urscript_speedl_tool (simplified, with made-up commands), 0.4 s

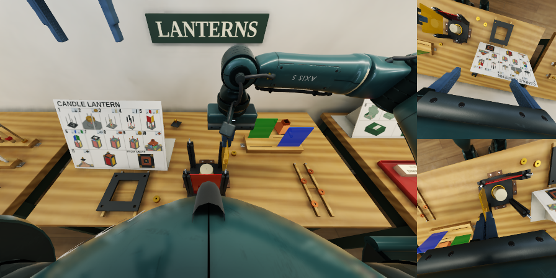R 53 313 263, 0 100 0, -100 0 0, 2. L -250 73 354, 0 100 0, -100 0 0, 110. Base. Head 0 49. Camera 565, 0 75 66, 100 0 0

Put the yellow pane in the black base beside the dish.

right: speedl(in_tool([0.002, 0.000, 0.146, 0.00, 0.00, 0.00]), a=5)
right: rq_move(255)
left: speedl(in_tool([0.000, 0.000, 0.000, 0.00, 0.00, 0.00]), a=5)
left: rq_move(0)
set_base([0.000, 0.000, 0.000])
set_head([0.00, 0.00])
